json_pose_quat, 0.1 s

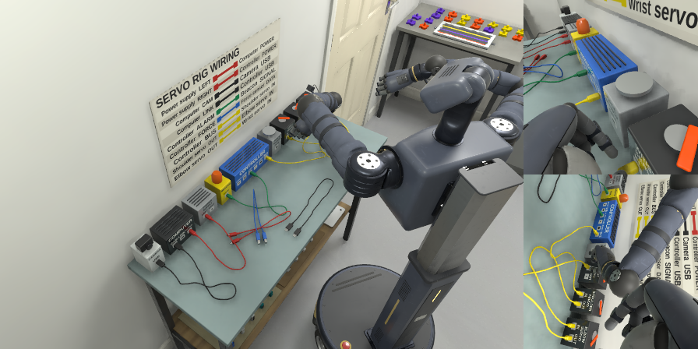R 532 -143 268, 66 8 -75, -12 99 0, 12, tips 15 27 125, 15 65 125, 6 43 75, -10 40 66, -21 39 60. L 626 185 70, 39 25 -88, 50 -87 -3, 7, tips 16 -31 124, 15 -62 125, 7 -45 63, -10 -44 55, -22 -42 51. Base. Camera -531 743 1172, 64 -23 -73, -33 -94 0
{"right": {"position": [0.532, -0.143, 0.268], "rotation": [0.354, -0.059, 0.933, 0.021], "gripper": 0.012, "thumb": [0.015, 0.027, 0.125], "index": [0.015, 0.065, 0.125], "middle": [0.006, 0.043, 0.075], "ring": [-0.010, 0.040, 0.066], "little": [-0.021, 0.039, 0.060]}, "left": {"position": [0.626, 0.185, 0.070], "rotation": [0.076, -0.939, -0.245, -0.229], "gripper": 0.007, "thumb": [0.016, -0.031, 0.124], "index": [0.015, -0.062, 0.125], "middle": [0.007, -0.045, 0.063], "ring": [-0.010, -0.044, 0.055], "little": [-0.022, -0.042, 0.051]}, "base": [0.000, 0.000, 0.000]}

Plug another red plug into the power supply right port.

{"right": {"position": [0.538, -0.118, 0.226], "rotation": [0.358, -0.099, 0.928, 0.038], "thumb": [0.015, 0.027, 0.124], "index": [0.015, 0.066, 0.125], "middle": [0.006, 0.044, 0.075], "ring": [-0.010, 0.040, 0.067]}, "left": {"position": [0.616, 0.190, 0.108], "rotation": [0.058, -0.955, -0.173, -0.234], "gripper": 0.010, "thumb": [0.016, -0.030, 0.124], "index": [0.015, -0.063, 0.125], "middle": [0.007, -0.046, 0.068], "ring": [-0.010, -0.041, 0.059], "little": [-0.022, -0.040, 0.054]}}
